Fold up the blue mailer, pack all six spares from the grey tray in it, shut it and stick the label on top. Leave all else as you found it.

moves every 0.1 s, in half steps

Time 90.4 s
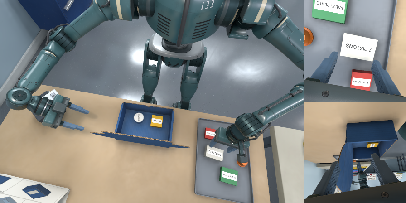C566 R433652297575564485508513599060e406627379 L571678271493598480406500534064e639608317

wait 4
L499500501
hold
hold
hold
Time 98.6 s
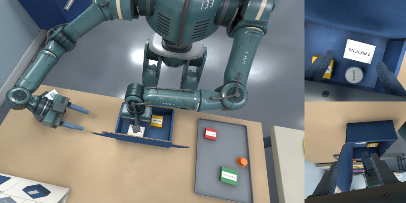C566 R432652297575564485508514599060e406626379 L484669295496598479402500519083e560615302

L594476488501502499500e592492471
L608490486e609500477
L615498485501502499500e615500485
L614500486500502500500e615496493
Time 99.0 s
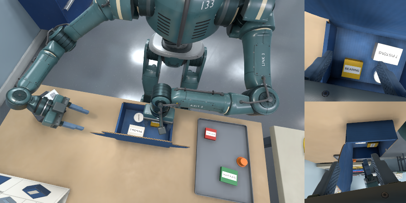C566 R432652297575564485508514599060e406626379 L506667292495598479402500521083e581614297

L615500485e617494502
L615498485501502499500e617490510
L614498486e614488519
L614498486501502499500e612486528
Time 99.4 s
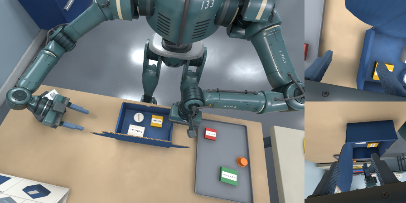C566 R432652297575564485508514599060e406626379 L530666289495598479403500522083e605612299

L611498483e610482535
L607498476501502499500
L600498464
L590498451500502500500
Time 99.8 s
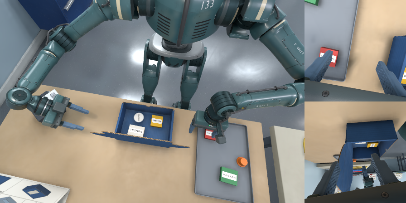C566 R432652297575564485508514599060e406627379 L552665283495598480403500524083e626608307

L580500433500502500500
L571500420500504500500
L563502411
L560506408
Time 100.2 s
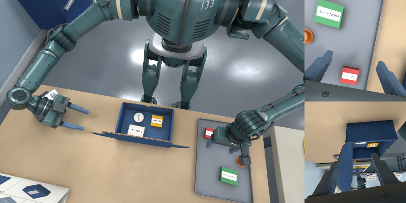C566 R432652297575564485508514599060e406626379 L566666266494598480403499526083e635606313

L558520412500502500500
L558536421e500500500
L560558432499504499500
L557564443
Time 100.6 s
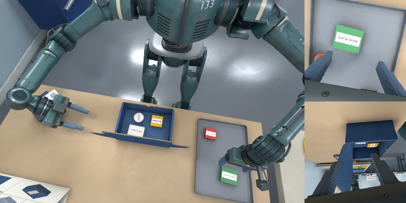C566 R432652297575564485508514599060e406627379 L579675250494598480404500528083e635606313

L537548469
L513518488
hold
hold
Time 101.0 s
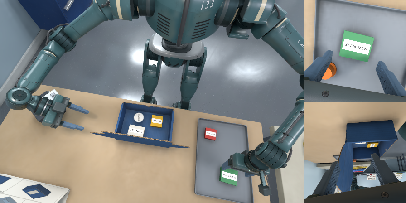C566 R432652297575564485508514599060e406626379 L582679247494598480404500528083e634608313

hold
hold
L496518487500504500511
L494536473500508500500
L493544474
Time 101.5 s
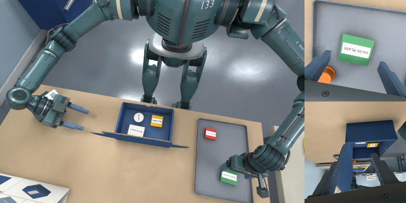C566 R432652297575564485508514599060e406627379 L581682245494598480405500531094e632610312

L495540483
L496538490500500500500
L498536491
L499524496
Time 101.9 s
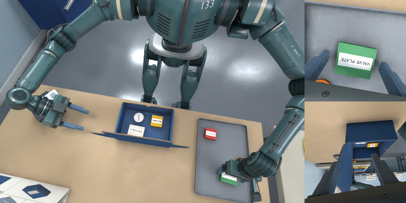C566 R432652297575564485508514599060e406627379 L580690242493598481405500532094e627614310

hold
hold
hold
hold
L500500500500500500470
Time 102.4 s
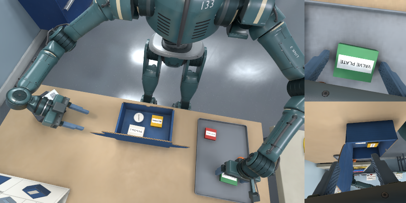C566 R432652297575564485508513599060e406627379 L580691242493598480405500532094e627615310

hold
hold
hold
hold
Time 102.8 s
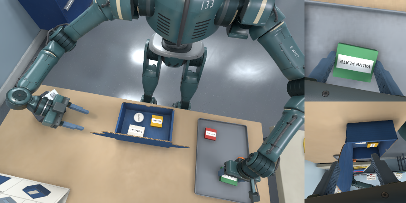C566 R432652297575564485508514599060e406627379 L580691242493598480405500532070e627615310

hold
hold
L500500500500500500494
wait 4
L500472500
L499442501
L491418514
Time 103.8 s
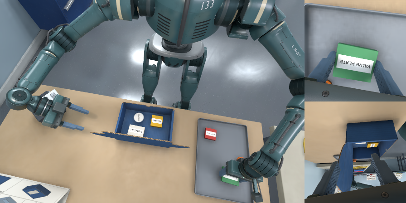C566 R433652297575564485508513599060e406627379 L580686242493598480405500532069e629612310

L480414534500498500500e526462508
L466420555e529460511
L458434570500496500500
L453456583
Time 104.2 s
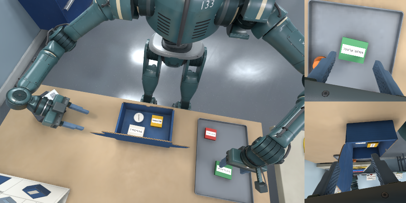C566 R432652297575564485508514599060e406626379 L574670252494598479405500530070e634605312

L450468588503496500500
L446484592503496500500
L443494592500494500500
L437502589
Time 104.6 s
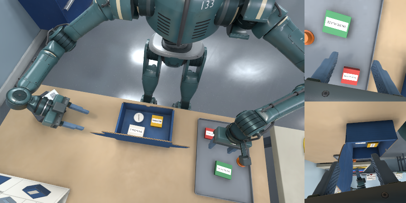C566 R432652297575564485508513599060e406626379 L563665271494598479404500527064e635605313

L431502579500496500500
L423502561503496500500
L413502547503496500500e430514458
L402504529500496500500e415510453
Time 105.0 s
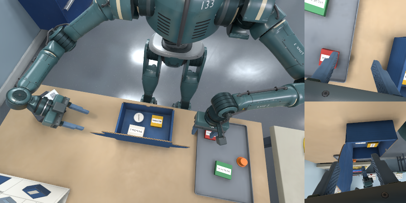C566 R432652297575564485508514599060e406626379 L548666285495598480403500524064e625609306

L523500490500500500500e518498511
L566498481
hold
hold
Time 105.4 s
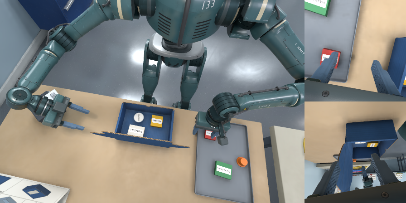C566 R433652297575564485508514599060e406626379 L551666283495598480403500524064e627609308

hold
L526512472500502500530
L554526443500504500500
L566532427500506500500
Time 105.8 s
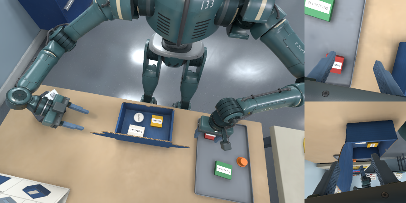C566 R432652297575564485508514599060e406627379 L555668278495598480403500525076e630609310

L563530430500506500500
L563530430500506500500
L563532430
L563532430499504501500
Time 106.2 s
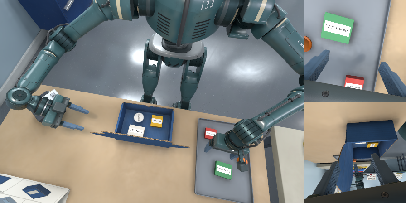C566 R432652297575564485508514599060e406627379 L568675263494598481404500529094e634609313

L560530435499504501500
L539518460
L514506485499502499500
hold
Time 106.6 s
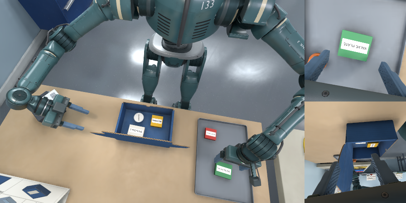C566 R433652297575564485508513599060e406627379 L577679254493598480405500531094e635610314

hold
hold
L497518484
L494534473e477508483
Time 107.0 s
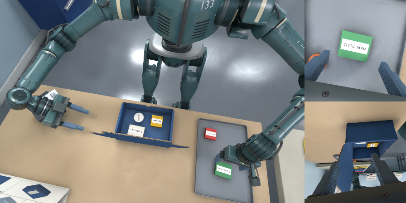C566 R432652297575564485508514599060e406626379 L576680253494598480405500531094e634610313

L494544473
L497540481
L498540489
L499536493
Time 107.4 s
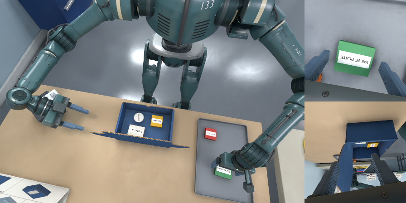C566 R432652297575564485508514599060e406627379 L575688249494598480405500531094e629613311

L497522497
L499508499
hold
hold
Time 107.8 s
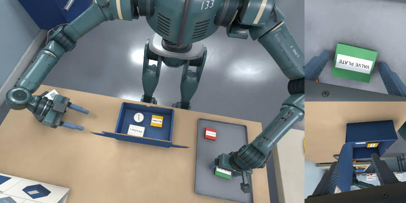C566 R432652297575564485508514599060e406627379 L575691248494598480405500531094e628615311

L500500500500500500470
hold
hold
hold
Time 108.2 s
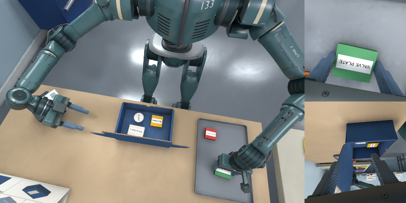C566 R432652297575564485508514599060e406627379 L575691248494598480405500531070e628615311

hold
hold
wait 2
L500470500
L498440504
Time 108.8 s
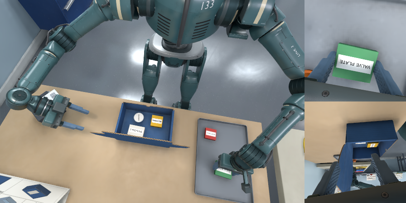C566 R432652297575564485508513599060e406627379 L575688248494598480405500531069e629614311

L491416517
L480414537
L469420558500498500500
L459434574500496500500e517474507
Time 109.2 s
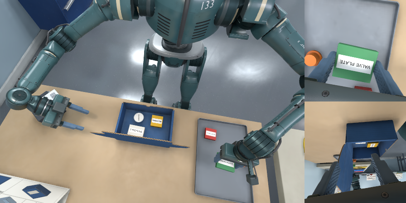C566 R432652297575564485508513599060e406627379 L570671257494598480405500531069e633608312

L452452587500494500500e507482502
L451468592e503490500
L446486595503496500500
L439494590501494501500
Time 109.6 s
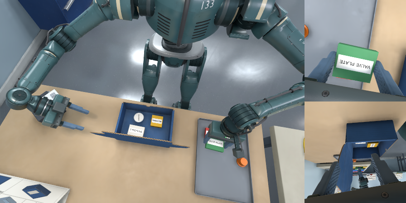C566 R433652297575564485508514599060e406626379 L560665276494598480404500527069e634606312

L427500577
L416502557500496500500
L403504536500496500500
L393504519500496500500e400516452
